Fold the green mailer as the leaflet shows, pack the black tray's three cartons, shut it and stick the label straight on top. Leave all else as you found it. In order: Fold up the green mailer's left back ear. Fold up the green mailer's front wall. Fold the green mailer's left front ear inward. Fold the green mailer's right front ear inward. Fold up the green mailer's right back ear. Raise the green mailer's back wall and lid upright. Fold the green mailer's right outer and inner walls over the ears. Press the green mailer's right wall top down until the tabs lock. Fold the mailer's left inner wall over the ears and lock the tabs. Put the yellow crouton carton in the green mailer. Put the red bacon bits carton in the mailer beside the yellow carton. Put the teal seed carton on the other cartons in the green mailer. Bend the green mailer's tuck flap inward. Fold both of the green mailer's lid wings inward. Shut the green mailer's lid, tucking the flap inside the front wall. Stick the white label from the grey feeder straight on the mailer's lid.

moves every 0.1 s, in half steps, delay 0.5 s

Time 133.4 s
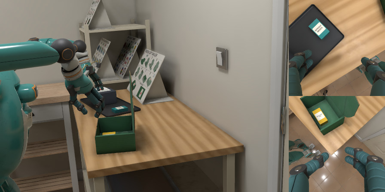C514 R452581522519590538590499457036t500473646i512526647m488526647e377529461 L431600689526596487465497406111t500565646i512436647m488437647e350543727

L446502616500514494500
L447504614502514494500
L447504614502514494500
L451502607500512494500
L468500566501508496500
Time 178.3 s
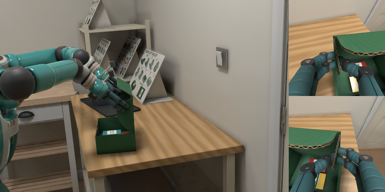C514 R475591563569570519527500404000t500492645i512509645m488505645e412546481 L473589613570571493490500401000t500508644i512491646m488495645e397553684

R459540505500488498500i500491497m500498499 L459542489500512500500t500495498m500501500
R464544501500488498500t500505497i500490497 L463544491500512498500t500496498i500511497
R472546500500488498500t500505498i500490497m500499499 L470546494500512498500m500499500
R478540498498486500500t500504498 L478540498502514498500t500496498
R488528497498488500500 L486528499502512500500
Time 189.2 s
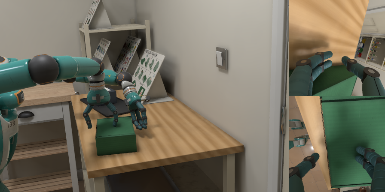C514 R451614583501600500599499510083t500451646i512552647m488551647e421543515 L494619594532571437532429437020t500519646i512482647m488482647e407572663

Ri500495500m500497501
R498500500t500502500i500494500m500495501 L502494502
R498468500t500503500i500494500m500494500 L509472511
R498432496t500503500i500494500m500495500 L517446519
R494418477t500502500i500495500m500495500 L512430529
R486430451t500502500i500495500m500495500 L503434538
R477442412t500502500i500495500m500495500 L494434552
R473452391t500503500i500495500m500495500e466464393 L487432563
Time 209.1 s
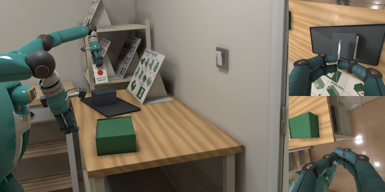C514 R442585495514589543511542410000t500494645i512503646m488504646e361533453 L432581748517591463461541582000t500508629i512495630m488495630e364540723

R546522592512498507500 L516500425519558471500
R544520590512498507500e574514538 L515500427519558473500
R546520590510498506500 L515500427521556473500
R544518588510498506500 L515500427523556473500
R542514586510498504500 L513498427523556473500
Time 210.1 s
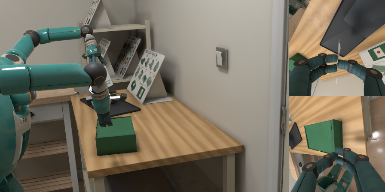C514 R463596539500582558509558419000t500494645i512503646m488504646e399541467 L440581713530591472558506581000t500508629i512495630m488495630e347533724

L516498425529556477500
L516502423531556479500e536506498
R500498498 L516498425531556479500
L515500427531554479500
L515504427533554482500
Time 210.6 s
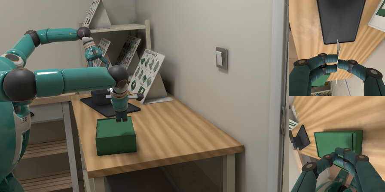C514 R473599560494578563507563423000t500494645i512503646m488504646e415547484 L443581695536590476587476543000t500508629i512495630m488495630e349533724

L515500427533554482500
L515500427535554484500
L513500427537554484500
L515500427537554484500
L515500427537552484500e568502469
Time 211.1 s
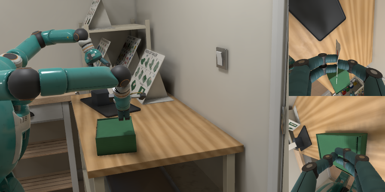C514 R475600564494577564507564424000t500494645i512503646m488504646e416547486 L448581672544588482585452479000t500508629i512495630m488495630e359535723

L516502425537552486500
L516500425539552486500
L515500427541552486500
L515500427541550488500
L515500427541550488500
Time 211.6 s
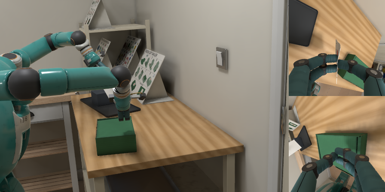C514 R475599564494577564507564424000t500494645i512503646m488504646e416547486 L452581654550586486557456430000t500508629i512495630m488495630e376539719

L515500427541550488500
L515500427543550490500e553484432
L515502427545548490500e549480428
L515500427545548490500
L515502427544548492500
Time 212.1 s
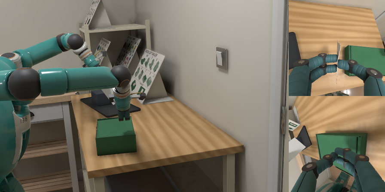C514 R475599564494577564507564424000t500494645i512503646m488504646e416547486 L456581632556582492505488401000t500508629i512495630m488495630e396539706

L515500427544548492500
L515500427546548492500
L516500425546546494500
L516500421548546494500
L518498419548546494500
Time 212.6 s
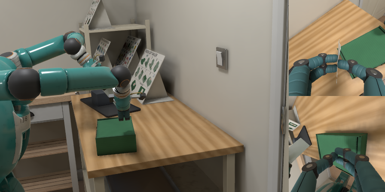C514 R475600564494577564507564424000t500494645i512503646m488504646e416547486 L461581611562578498460529413000t500508629i512495630m488495630e411536687

L515500431544542496500
L510508448538534498500
L505532474522520499500
L500552492
L500542502
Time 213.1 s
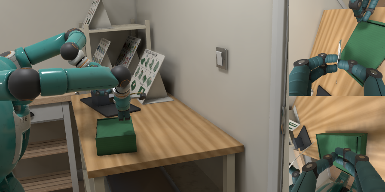C514 R475599564494577564507564424000t500494645i512503646m488504646e416547486 L465581591567574503434562458000t500508629i512495630m488495630e418531663

hold
L498500500
hold
hold
hold
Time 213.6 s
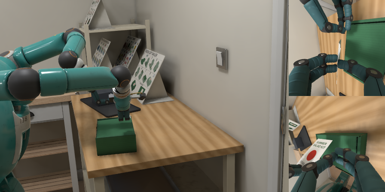C514 R475599563494577564507564424000t500494645i512503646m488504646e416547486 L467586579570571507429570494000t500508629i512495630m488495630e420531649

R500500498
hold
hold
hold
hold
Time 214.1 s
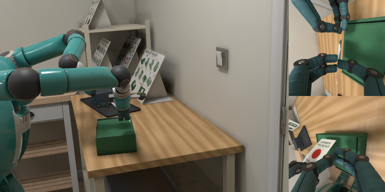C514 R475599563494577564507564424000t500494645i512503646m488504646e416547486 L467589579570571506429571494000t500508629i512495630m488495630e421532649

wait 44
Li500506497
hold
hold
hold
hold
hold
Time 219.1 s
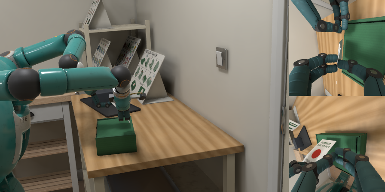C514 R475599563494577564507564424000t500494645i512503646m488504646e416547485 L467589579570571506429570494000t500508629i512495630m488495630e421532649

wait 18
L502512500
L502524498500498500500
L500528498
L496524500500500498500
L486524499500500494500
R498500506 L476524497500500492500
R492506540 L472526497500500492500
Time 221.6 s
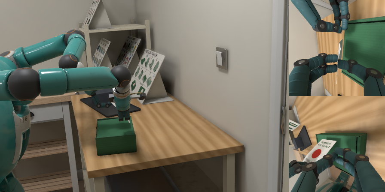C514 R475599563494577564507564424000t500494645i512503646m488504646e416547485 L467590579570571506429570494000t500508629i512495630m488495630e421533649

R489512574 L472528497500500494500
R486516581502498502500 L476530499502500496500
R487516567 L480530499
R492518544500498500500 L482534499
R495522522 L486532499
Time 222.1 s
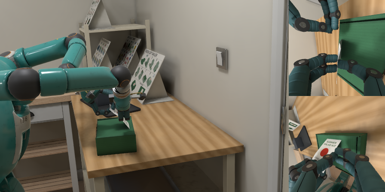C514 R475599564494577564507564424000t500494645i512503646m488504646e416547485 L465597579573568507432573493000t500508629i512495630m488495630e422536647

R498526508 L494520498
R498532502
R496534500 L500500500
R494534500
R496522500
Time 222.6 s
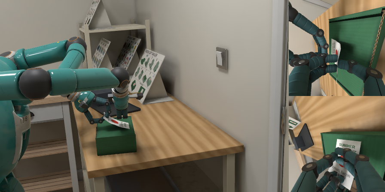C514 R472604581493577564508564424000t500494645i512503646m488504646e421549494 L459605578575566507434575494000t500508629i512495630m488495630e423541644

R498508500
R500502500
hold
hold
hold
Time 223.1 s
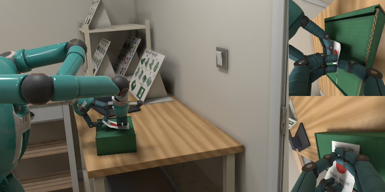C514 R471612582493576564508564424000t500494645i512503646m488504646e421554494 L458608578575566507434575494000t500508629i512495630m488495630e423542644

hold
R500504500
R500510500
R500514500
R500516500
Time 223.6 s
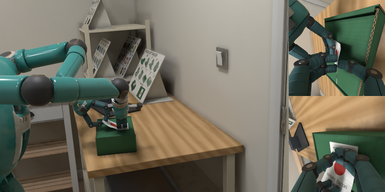C514 R471613582493576564508564424000t500494645i512503646m488504646e421554494 L458608578575566507434575494000t500508629i512495630m488495630e423542644

R498518500
R498518500
hold
hold
R498518502
hold
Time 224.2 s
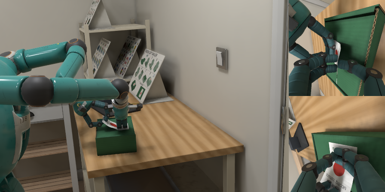C514 R471614582493576564508565424000t500493646i512501646m488501645e421555494 L458608578575566507434575494000t500508629i512495630m488495630e423542644

hold
Lt500496498i500504498m500504498
Lt500499499i500501499m500501499
Lt500501500i500499500m500499500
L502498500t500502500i500498500m500498500
Lt500503500i500496500m500496500
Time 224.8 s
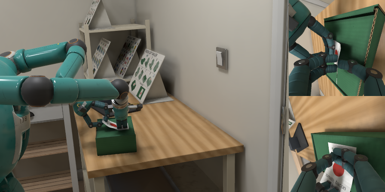C514 R471614582494577564508564424000t500492646i512500645m488500645e421555494 L458608578575566507434575494000t500508629i512495630m488495630e423542644

Lt500505500i500494500m500494500
Lt500508500i500492500m500492500
Lt500507500
Lt500506500
R498518502i500503501 Lt500503499
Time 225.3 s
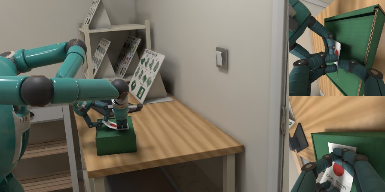C514 R471614582494577564508564424000t500492646i512500645m488500645e421555494 L458608578575566507434575494000t500510629i512494630m488494630e423542644

hold
Lt500499499
hold
Lt500498499
L500500500500500502500t500498499
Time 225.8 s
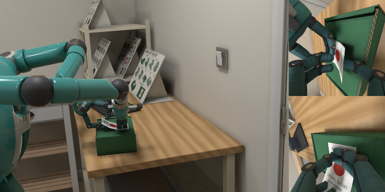C514 R471614582494577564508564424000t500492646i512500645m488500645e421555494 L458608578575566507434575494016t500519630i512486630m488486630e423542644

Rt500503499 L500502500497500516500t500497499
L498502500497498530500
L498502500496498536500
L496504500496500538500t500498499
L496504500494500536500
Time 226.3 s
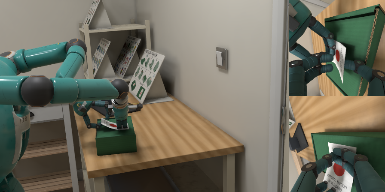C514 R471614582494577564508564424000t500492646i512500645m488500645e421555494 L458608578575566507434575494017t500520630i512485630m488485630e423542644

R498520502 L496502500495500532500
L496500500497500522500
L494500498499502514500
Rt500503498 L492500498
L492500500500500502500t500501499
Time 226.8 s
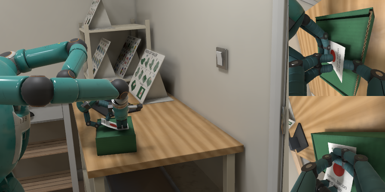C514 R471614582494577564508564424000t500492646i512500645m488500645e421555494 L457609578556582506418557492015t500517630i512485630m488485630e423542648

hold
Ri500503501
hold
hold
Lt500499500
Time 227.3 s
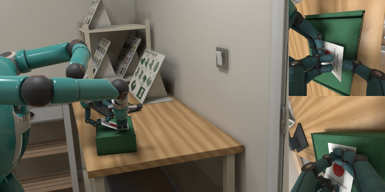C514 R471614582494577564508564424000t500492646i512500645m488500645e421555494 L456610578540591504409541491013t500516630i512485630m488485630e423544649

R498520500
L504502500
L504504500
Ri500504501 L504504500
hold
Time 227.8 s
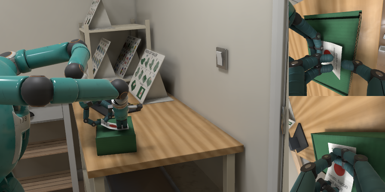C514 R471614582494577564509564424000t500491645i512499645m488500645e421555494 L455610578540591504409541491014t500517629i512485630m488485630e423543649

hold
L500500500
L484498499
L466494496
L458480496500500496500
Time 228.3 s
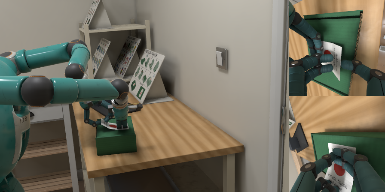C514 R471614582494577564509564424000t500491645i512499645m488500645e421555494 L455610578540591504409541491013t500516629i512485630m488485630e423544649

L462466498500500494500
L473454513500500494500
L484448533
L491442558500500498500
L494442578502500498500
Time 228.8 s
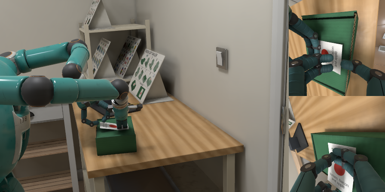C514 R471614582494577564509564424000t500491645i512499644m488500645e421555494 L452610578541591504409541491013t500516629i512485630m488485630e423543649

R498522500 L499440602502500498500
L505444612500500498500
L504466576
Le487488521
hold
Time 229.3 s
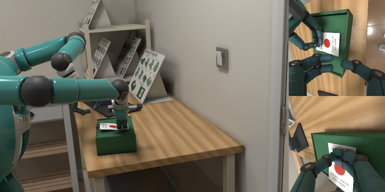C514 R471614582494577564509564424000t500491645i512499644m488500645e421555494 L444596584545589504411545491013t500516629i512485630m488485630e420534657

Rt500503499
hold
Ri500505501
R504518502
R512514503
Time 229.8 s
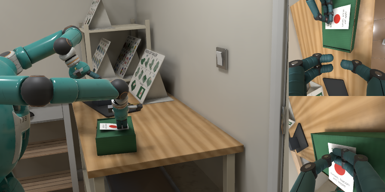C514 R471614582494577564509564424000t500491645i512499644m488500645e421555494 L444585605547588504412547491013t500516629i512485630m488485630e413528678

R510512502
R498510500i500505502
R480510497m500502501
R462510494
R450510494
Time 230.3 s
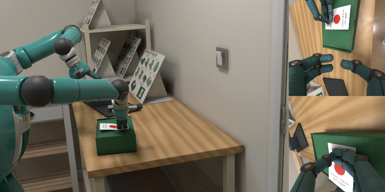C514 R471614582493577564509564424000t500491645i512498644m488499645e422555494 L444585604547588504412547492013t500516629i512485630m488485630e413528677

R448510494
R452510494
R454508494
R458508496t500502499i500502501
R462508500
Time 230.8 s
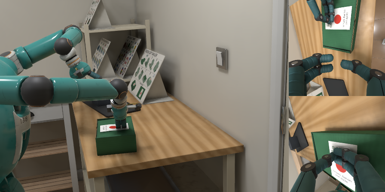C514 R470614582494577564509564424000t500492645i512500644m488500645e421554492 L444585605547588504412547491013t500516629i512485630m488485630e413528677

R471508511
R483508525t500502499
R490508538
R494508540
R505508532
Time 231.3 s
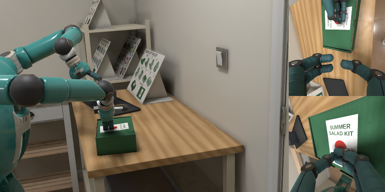C514 R457614580494577564509564424000t500492645i512501645m488502646e416552485 L444585604547588504412547492013t500516629i512485630m488485630e413527677

R519508523
R531508513
R542508508t500503499i500502501
R546508504i500502501
R548508504
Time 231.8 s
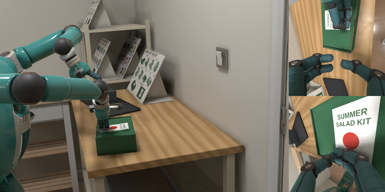C514 R452614586493577564509564424000t500492645i512501645m488502646e418551488 L444585604547588504412547492013t500516629i512485630m488485630e413527677

R546510504
R544510504
R538510502
R532510501
R520510501
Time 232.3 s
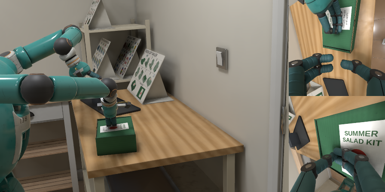C514 R461614591493577564508564424000t500492645i512501645m488501646e422553494 L444585604547588504412547492013t500516629i512485630m488485630e413527677

R510510498t500503499
hold
hold
R502510498
R502496498t500501499i500505501m500503500
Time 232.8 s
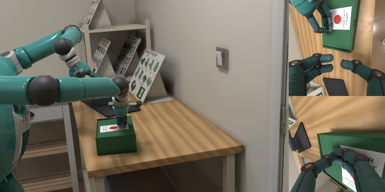C514 R470614592493577564508564424000t500492645i512500645m488501645e424556501 L444585604547588504412547492013t500516629i512485630m488485630e413528677

R502474498t500493500i500513502m500511501
R500456498t500485500i500518502m500516501
R496450494t500484500i500519501m500519501
R495456480t500489500
R492458462t500495500i500507500
R487462439m500503500
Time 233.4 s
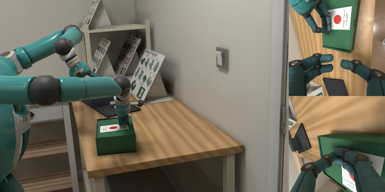C514 R472613592493577564508564424000t500492645i512503645m488503646e425556502 L444585604547588504412547492013t500516629i512485630m488485630e413528677

R484464421t500501500
R481466403t500501500
R477470387e448480423
R474474369i500499500e436480419
R471476356e428484421
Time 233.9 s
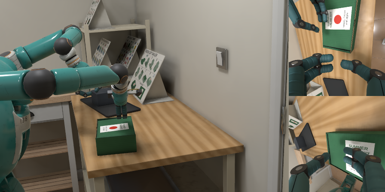C514 R471600586493577564508564424031t500475645i512523647m488522647e422550497 L444585605547588504412547492013t500516629i512485630m488485630e413527677

R475484385
R487496445
hold
hold
R502500502
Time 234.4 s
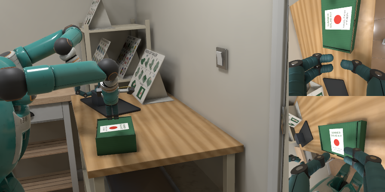C514 R465592555493576564508564424030t500476645i512523647m488523647e409545477 L444585604547588504412547492013t500516629i512485630m488485630e413528677

hold
L500500500
R500500500
hold
hold
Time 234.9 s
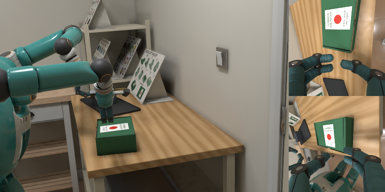C514 R462590544493576564508565424030t500476645i512523647m488523647e401544469 L444585605547588504412547491013t500516629i512485630m488485630e413528677

hold
hold
hold
hold
hold
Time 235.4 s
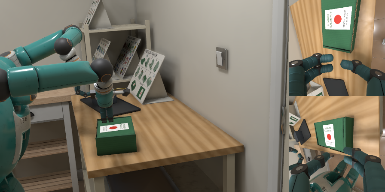C514 R462590544493576564508564424030t500476645i512523647m488523647e402543469 L444585605547588504412547492013t500516629i512485630m488485630e413528677

hold
hold
hold
hold
hold
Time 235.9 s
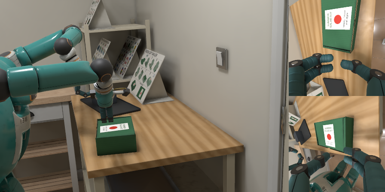C514 R462590544493576564508564424030t500476645i512523647m488523647e402543469 L444585605547588504412547492013t500516629i512485630m488485630e413528677

done
